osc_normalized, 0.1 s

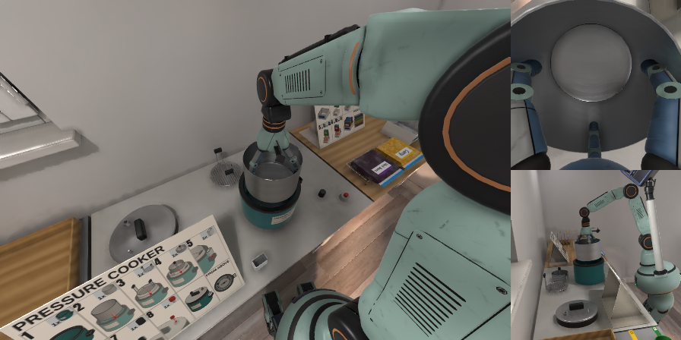R 409 66 1093, -1 0 -100, 56 83 0, 142, tips 0 -88 141, 70 36 146, -71 36 146. Base. Camera 49 194 1511, 63 -14 -76, -21 -98 0

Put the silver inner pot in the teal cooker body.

[0.000, -0.003, -0.035, 0.029, -0.007, -0.001, -1.00, 0.000, 0.000, 0.000, 0.000, 0.000, 0.000, 0.000, 0.000, 0.000, 0.000, 0.000, 0.000]
